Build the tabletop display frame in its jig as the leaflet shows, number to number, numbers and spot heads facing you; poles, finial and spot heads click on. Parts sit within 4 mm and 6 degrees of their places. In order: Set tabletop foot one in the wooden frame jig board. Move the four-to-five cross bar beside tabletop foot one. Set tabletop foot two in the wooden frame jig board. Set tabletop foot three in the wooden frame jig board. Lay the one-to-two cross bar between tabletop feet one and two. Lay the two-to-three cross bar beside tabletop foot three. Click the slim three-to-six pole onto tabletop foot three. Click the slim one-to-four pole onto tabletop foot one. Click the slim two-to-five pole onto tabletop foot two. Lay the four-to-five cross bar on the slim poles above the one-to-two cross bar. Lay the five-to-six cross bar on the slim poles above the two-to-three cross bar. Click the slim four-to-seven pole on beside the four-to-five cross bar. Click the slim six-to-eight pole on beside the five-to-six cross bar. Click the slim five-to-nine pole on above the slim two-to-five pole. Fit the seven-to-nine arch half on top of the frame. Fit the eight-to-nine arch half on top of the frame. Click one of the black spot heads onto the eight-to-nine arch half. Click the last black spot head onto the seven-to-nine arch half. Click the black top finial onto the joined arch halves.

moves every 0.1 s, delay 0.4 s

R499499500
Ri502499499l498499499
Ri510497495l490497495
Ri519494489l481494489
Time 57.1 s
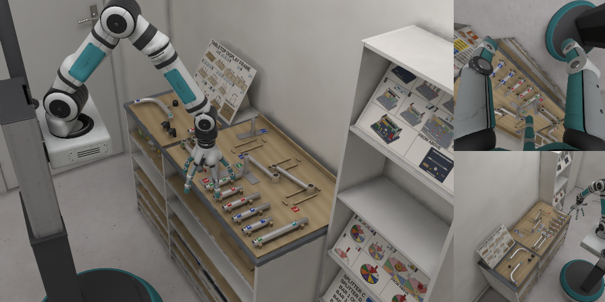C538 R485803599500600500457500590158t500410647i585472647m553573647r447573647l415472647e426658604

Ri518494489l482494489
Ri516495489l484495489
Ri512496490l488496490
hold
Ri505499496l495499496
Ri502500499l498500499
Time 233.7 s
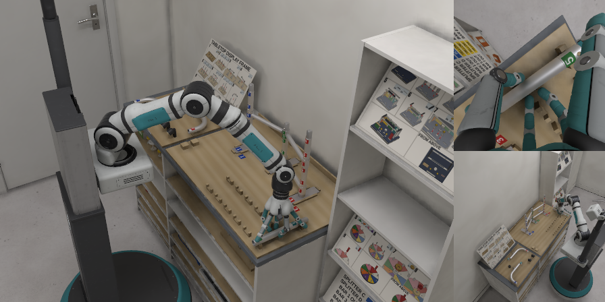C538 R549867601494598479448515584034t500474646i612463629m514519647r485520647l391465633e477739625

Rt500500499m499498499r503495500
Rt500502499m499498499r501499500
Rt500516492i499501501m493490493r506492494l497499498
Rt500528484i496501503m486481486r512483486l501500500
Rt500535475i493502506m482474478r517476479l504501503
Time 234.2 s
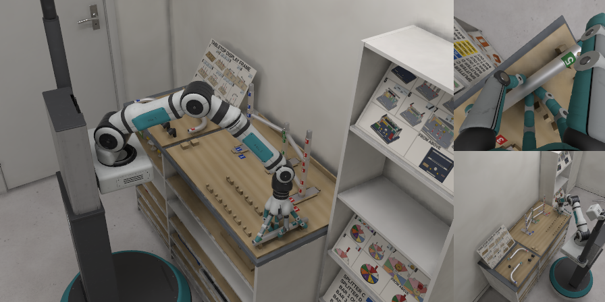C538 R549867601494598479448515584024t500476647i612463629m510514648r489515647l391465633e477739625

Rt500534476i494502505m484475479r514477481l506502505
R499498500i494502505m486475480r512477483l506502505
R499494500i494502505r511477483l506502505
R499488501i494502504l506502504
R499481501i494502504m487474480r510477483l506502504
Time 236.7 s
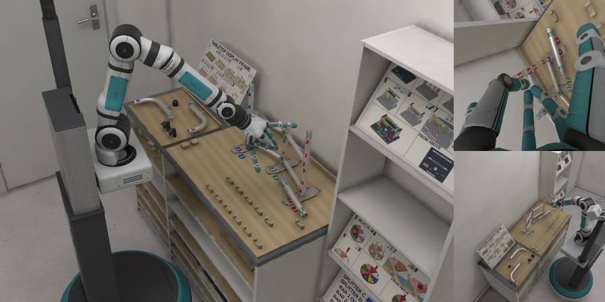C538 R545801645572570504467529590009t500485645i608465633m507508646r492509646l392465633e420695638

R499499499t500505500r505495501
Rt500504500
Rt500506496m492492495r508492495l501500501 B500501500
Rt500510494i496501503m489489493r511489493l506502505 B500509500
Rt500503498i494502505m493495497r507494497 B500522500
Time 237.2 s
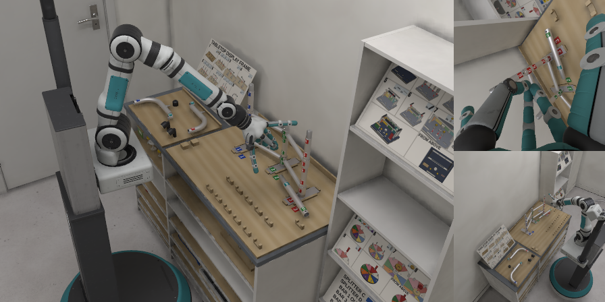C538 R546801645572570504467529590001t500492646i612464629m506505650r493506649l387464629e420695638

Ri495501504l506502505 B501536500
Rt500503498i497501503m495496497r506496497l506502505 B501547500
Ri498501502l506502504 B501555500
Ri498501502l505501504 B501558500
Ri497501503r505497497l503501502 B501556500
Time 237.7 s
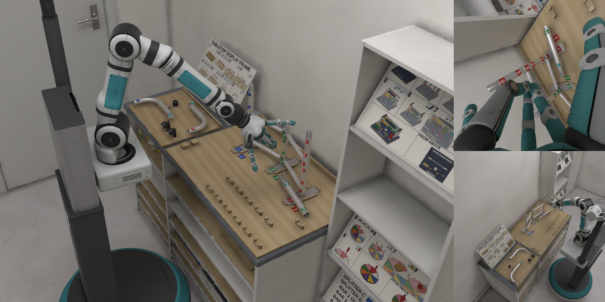C538 R542801652572570504467528590000t500492647i608465633m506503650r494503650l393465634e417695645

Rt500504498i497501503 B501550500
Ri496501503m495498498 B501541500
B500529500
Rt500504497r504498498l499500499 B500514500
hold
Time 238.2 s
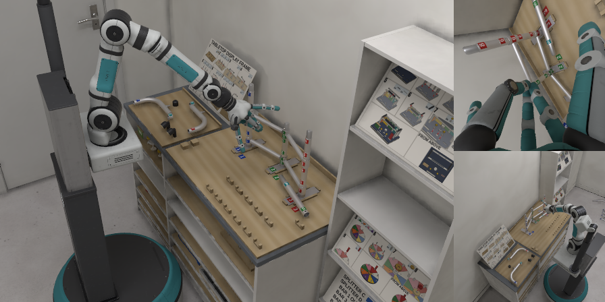C538 R530801680572570504467529590000t500491647i605466636m506501649r494502649l399467639e405695672

Rm496498498
hold
hold
hold
Rr503499499
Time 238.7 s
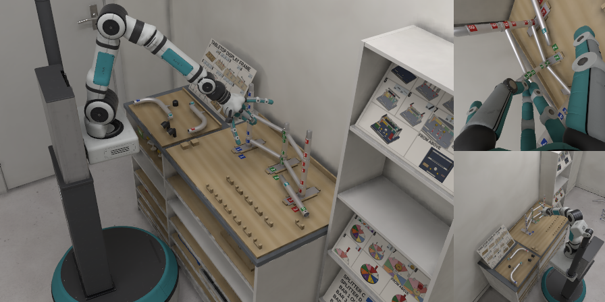C538 R527801686572570504467529590000t500490647i601467638m506501649r494501649l399467638e402695679

Rt500504498
Rm497499499
hold
Rm498498499r502498499
R498500497502502500500t500499499i502499499m501503500r499502500l498499499
R497502494505506501500t500485500i506498495m510515502r490515502l494498496
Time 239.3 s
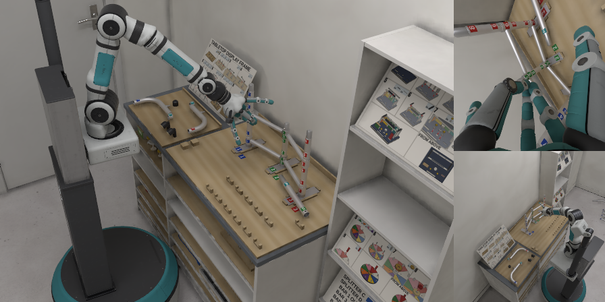C538 R527801686572570504467529590000t500490647i601467638m506500649r494501649l398467638e402695679

R496504489509511502500t500478500i510497492m517525499r482525499l490496492
R496507486513515503500t500474500i509497492m517528497r483527497l491497493
R495508483516519503500m513522497r487522497
R494508482518522503500m506513498r494513498
R494508482519524503500
R494508482519525503500m500502499r500502499
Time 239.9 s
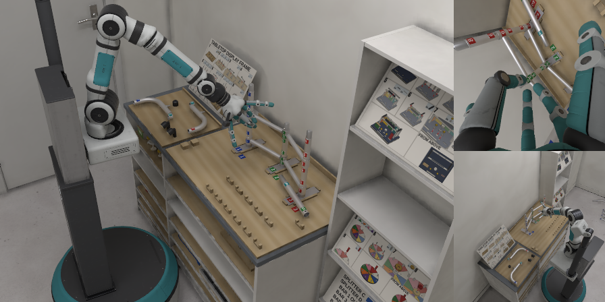C538 R526803683571571502478519596028t500474647i608465633m515513650r485513650l392465633e402695679

R495508483519525503500
R495508483518525503500t500501500
R496508484518524502500m499500500
R497508485518525502500r501500500
R497508485519525502500
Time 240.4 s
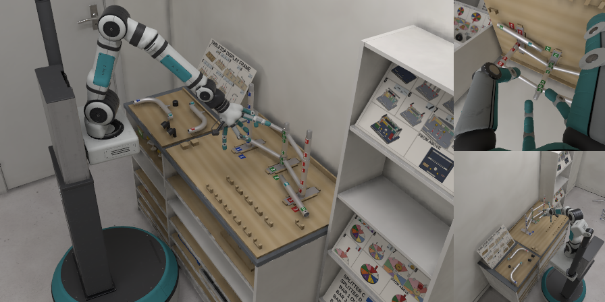C538 R523808673566575498524481595061t500461647i612463629m523530647r477530647l387463629e404696677

R498509486519525502500
R500509487518525502500
R502510488518525502500
R503511489518525501500
R503511490518525501500
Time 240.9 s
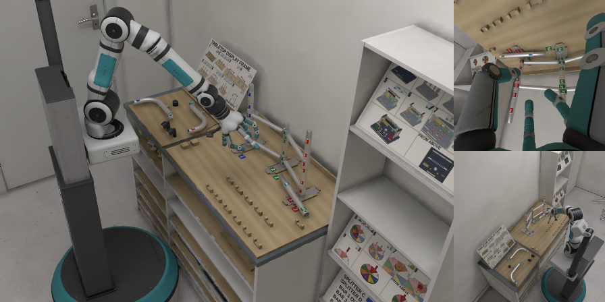C538 R522813666560580496564455562059t500462647i612463629m523530647r477530647l387463629e407697675

R505510492518525501500
R506511493518525501500
R507512494517525501500
R507511495517525501500
R508510496518526501500
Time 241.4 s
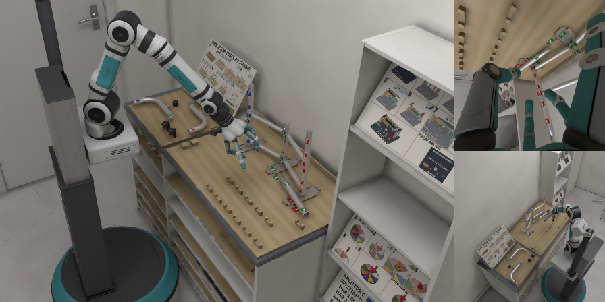C538 R524819660556583496583445509059t500462647i612463629m523530647r478530647l387463629e414699673

R509510497518526501500
R510510498518525501500
R510510499517525501500
R510510499517525501500
R510510500518525501500
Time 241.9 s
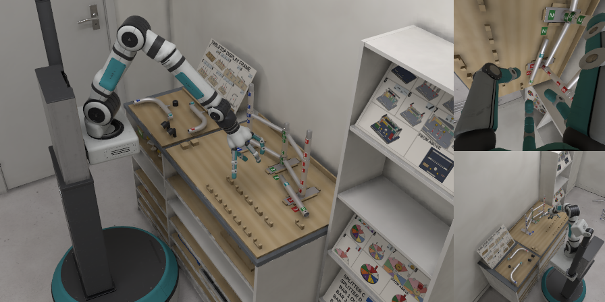C538 R528826658552585498575454452059t500462647i612463629m523530647r478530647l387463629e422703671

R510510499518526501500
R511510499517526501500
R511510500517525502500
R510510500517525502500
R511510499517526502500
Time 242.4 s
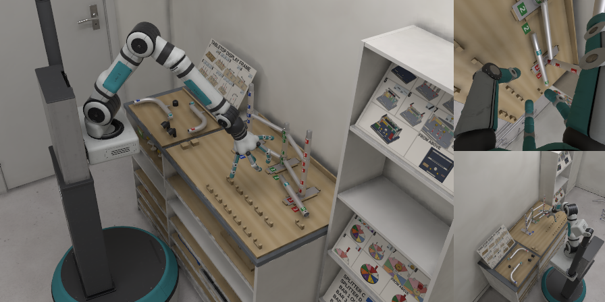C538 R534832658549587503542479412059t500462647i612463629m523530647r478530647l387463629e430708669

R511510500517526502500
R512511500517526502500
R512511500517526502500
R512512500517525502500
R512512500517525502500
